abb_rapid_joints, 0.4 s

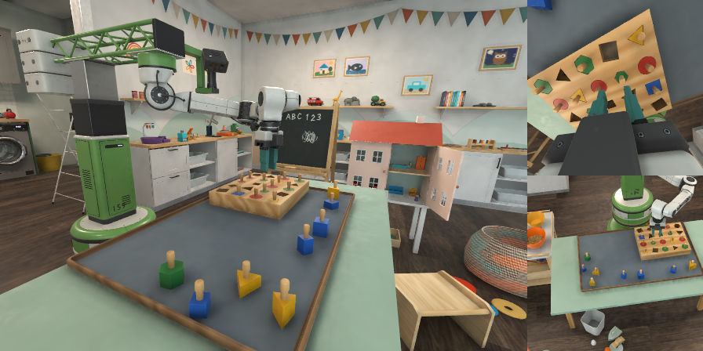R joints -48 81 82 92 -81 -98 -28, 823 4 882, 0 0 -100, -27 -96 0, 32. Torso joints 320. Base. Camera 1152 -730 1050, -41 88 -24, 90 43 3
MoveAbsJ [-47.8,80.9,82.4,92.3,-81.0,-98.1,-27.8], vmax, fine, tool0;
g_MoveTo 32.3;
Set_torso [319.9];
Set_base [0.0,0.0,0.0];

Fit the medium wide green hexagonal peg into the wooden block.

MoveAbsJ [-34.7,81.1,82.2,88.9,-80.8,-97.9,-39.8], vmax, fine, tool0;
